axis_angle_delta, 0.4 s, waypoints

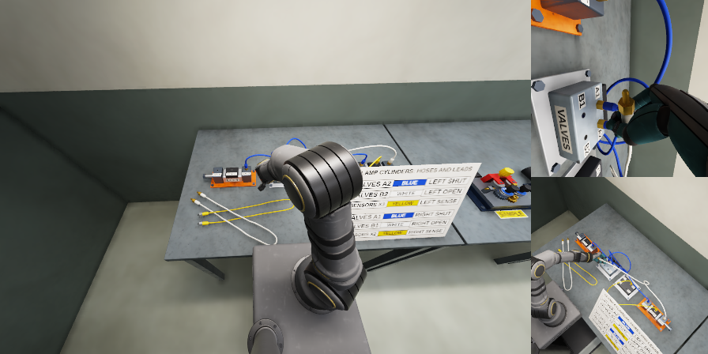R 482 52 951, 16 -61 -77, 96 26 0, 0, tips 12 44 100, 19 41 104, 3 40 102. Base. Camera 12 155 1543, 59 -3 -81, -6 -100 0

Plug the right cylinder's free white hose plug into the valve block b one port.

position: 0.3 0.9 -0.1; rotation: -0.97 -0.25 -0.01 24.1; thumb: 0.3 0.7 -0.3; index: -0.1 -0.6 -0.3; middle: 0.2 -0.3 -0.1
base: 0.0 0.0 0.0
